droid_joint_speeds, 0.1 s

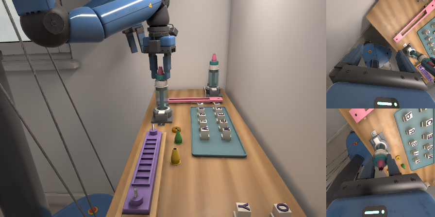R joints -22 -1 107 0 -106 156, 404 -86 157, 0 0 -100, 71 -70 0, 36. L joints -6 -8 126 3 -107 -162, 401 171 218, 18 -6 -98, 18 -98 10, 94. Torso joints 845. Base. Camera 170 -747 312, 31 88 -37, 93 -35 -5

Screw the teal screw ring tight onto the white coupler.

[0.01, 0.00, 0.00, 0.01, 0.01, 0.19, 0.51, 0.00, 0.00, 0.00, 0.00, 0.00, 0.00, 0.00, 0.000, 0.000, 0.000, 0.00]
